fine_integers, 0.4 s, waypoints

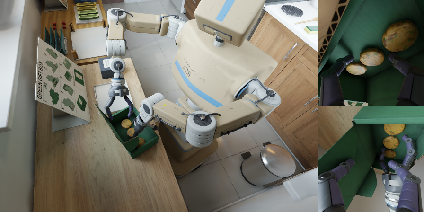R 482 -70 883, 32 56 -77, -95 15 -28, 74, tips 0 -44 146, 0 46 147. L 445 -15 768, 23 -23 -95, 68 73 -1, 76, tips 0 46 145, 0 -46 146. Base. Camera 616 365 1608, -37 -44 -82, -83 56 7
48241,-6974,88294,-16853,18004,2635,7377,0,-4440,14583,0,4597,14679,44461,-1482,76824,10384,26369,-1874,7589,0,4649,14523,0,-4600,14620,0,0,0

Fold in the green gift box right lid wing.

46051,-8095,90725,-17406,17006,1918,6194,0,-3882,14586,0,3898,14680,44366,-1385,76016,10369,26407,-1647,7778,0,4644,14591,0,-4774,14752,1,2,1
